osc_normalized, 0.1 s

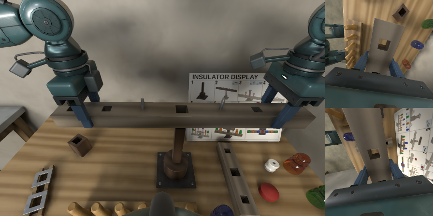R 379 -274 288, 1 1 -100, 100 -1 1, 54. L 381 178 288, 0 -1 -100, 100 0 0, 54. Base. Head 0 40. Camera 115 0 533, 76 0 -64, 0 -100 0

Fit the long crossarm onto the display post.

[-0.001, -0.002, -0.005, 0.000, 0.000, 0.000, 0.20, -0.001, 0.000, -0.009, 0.000, 0.000, 0.000, 0.20, 0.000, 0.000, 0.000, 0.000, 0.000]
